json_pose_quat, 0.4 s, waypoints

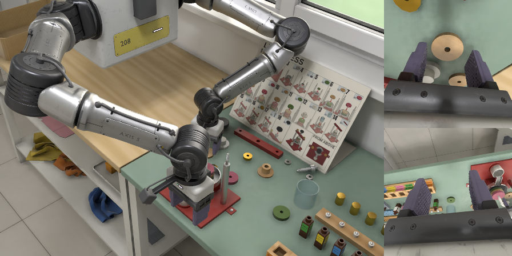R 601 -281 248, 0 0 -100, -100 0 0, 60. L 311 69 37, 0 0 -100, -94 -35 0, 60. Base. Camera 1067 -728 994, -56 54 -63, 68 73 2
{"right": {"position": [0.601, -0.281, 0.248], "rotation": [0.001, 0.708, -0.706, 0.000], "gripper": 0.060}, "left": {"position": [0.311, 0.069, 0.037], "rotation": [0.001, -0.820, 0.572, -0.002], "gripper": 0.060}, "base": [0.000, 0.000, 0.000]}

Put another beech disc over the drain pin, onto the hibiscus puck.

{"left": {"position": [0.311, 0.070, 0.013], "rotation": [0.001, -0.820, 0.573, -0.002]}}
